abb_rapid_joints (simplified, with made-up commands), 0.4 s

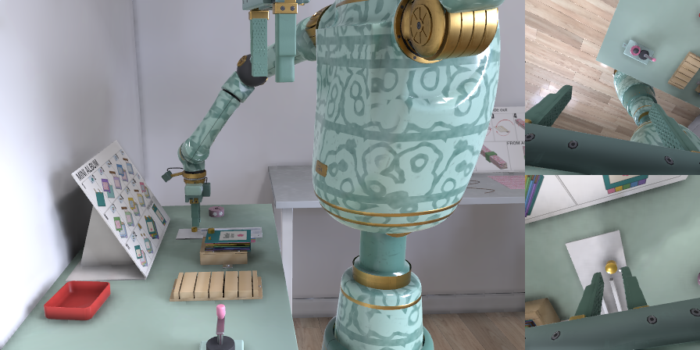R joints 59 63 -110 72 101 -44 -144, 351 -495 817, 1 1 -100, -21 -98 -1, 27. L joints -3 140 11 122 159 -80 53, 332 318 1292, 0 0 -100, 0 -100 0, 110. Torso joints 470. Base. Camera 495 935 1321, -23 -94 -25, -97 24 -1
T_ROB_R: MoveAbsJ [59.0,62.8,-109.6,72.0,100.9,-44.4,-144.3], v10, fine, tool0;
T_ROB_R: g_MoveTo 27.0;
T_ROB_L: MoveAbsJ [-2.9,140.1,10.7,122.2,158.6,-80.0,52.9], v10, fine, tool0;
T_ROB_L: g_MoveTo 110.0;
Set_torso [470.3];
Set_base [0.0,0.0,0.0];

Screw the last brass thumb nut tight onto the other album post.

T_ROB_R: MoveAbsJ [55.8,59.0,-108.2,65.7,103.6,-42.6,-148.4], v80, fine, tool0;
Set_base [0.0,-0.1,0.0];
